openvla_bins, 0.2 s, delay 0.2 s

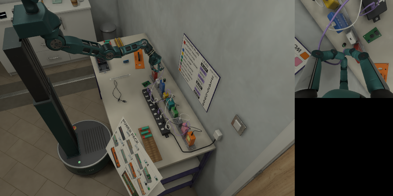R 88 -217 1643, 29 61 74, -71 -38 59, 1, tips 0 -7 137, 9 5 153, -9 5 137. Base. Camera 1298, 1 -64 -77

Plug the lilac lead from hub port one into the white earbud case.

128 136 138 128 128 128 0 128 128 128 128 128 128 128 128 128 128 128 128
